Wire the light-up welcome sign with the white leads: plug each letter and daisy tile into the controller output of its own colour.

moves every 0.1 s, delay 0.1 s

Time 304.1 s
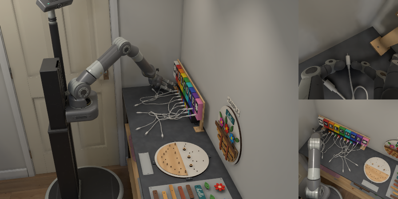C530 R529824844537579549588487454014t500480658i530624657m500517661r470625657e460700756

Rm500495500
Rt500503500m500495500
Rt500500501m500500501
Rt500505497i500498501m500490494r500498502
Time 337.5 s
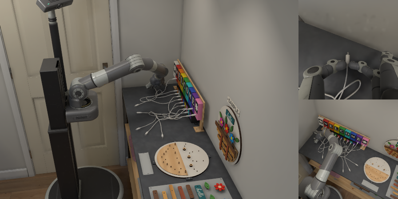C530 R514817835481580558589490544004t500484658i530605672m500511661r470601673e483715721

R499476487499523499500
R498471484499528499500t500511494m500483490
R497472485499528500500t500512493i500503498m500481488
R499476486499528500500t500513492i500504498m500480487r500501500
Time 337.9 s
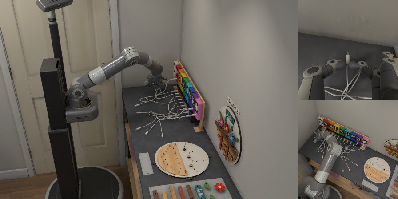C530 R514809831499580560598489516004t500484658i530605672m500511661r470595676e474699718

R501478485498528500500t500514492i500504497m500479487r500502499
R503483485498527500500i500505497m500478486r500504498
R505487486499526500500t500514491i500502499m500477485r500504497
R505491487499523500500t500515490i500499500m500476484r500504498e463480528
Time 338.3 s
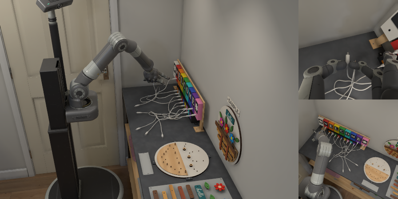C530 R515799824524581554596490474004t500484659i530608670m500511661r470597675e455679726

R505494489498519500500t500516490i500501499e468486527
R506496490498517500500i500502498m500475483e470491529
R505497491499517500500e470493529
R504497491499518500500t500517489m500474482e470496530
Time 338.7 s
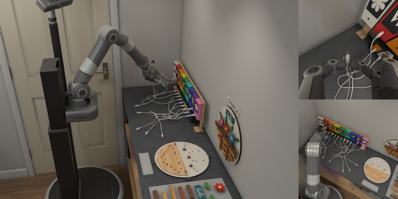C530 R518796818538582543583490445004t500484659i530606672m500511661r470601673e441672737

R505496491498518500500i500505496m500473481r500499500
R506497491498518500500
R507497490499519500500t500518488i500505497m500472480r500499501e474504528
R508496489499520500500t500519487m500471479r500499501e477506527
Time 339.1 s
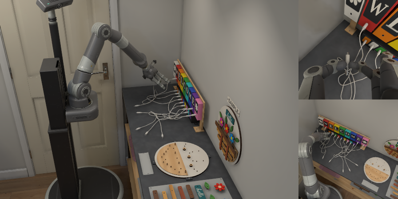C530 R521795813549582529562490422003t500484659i530605672m500511661r470600674e426671751

R513496488498522501500e480510529
R519497490498522501500i500502499m500470477r500497501e487515530
R526499492498520500500e497519528
R533500494499517500500t500520486m500469476r500497501
